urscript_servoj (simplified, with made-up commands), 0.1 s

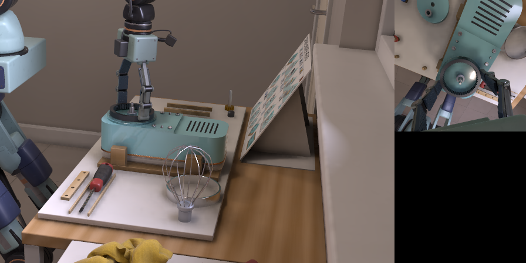R joints -10 24 -24 125 13 35 118, 396 -81 868, -4 -2 -100, 61 -79 -1, 107. Torso joints 329. Base. Camera 685 -1514 1366, -8 93 -35, 99 11 6
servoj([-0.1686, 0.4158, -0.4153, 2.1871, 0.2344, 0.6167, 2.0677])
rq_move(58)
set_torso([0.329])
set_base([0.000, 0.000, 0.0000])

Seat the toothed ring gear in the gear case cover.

servoj([-0.1537, 0.4150, -0.4056, 2.1908, 0.2480, 0.6061, 2.0500])
rq_move(76)
set_base([0.000, 0.000, 0.0001])
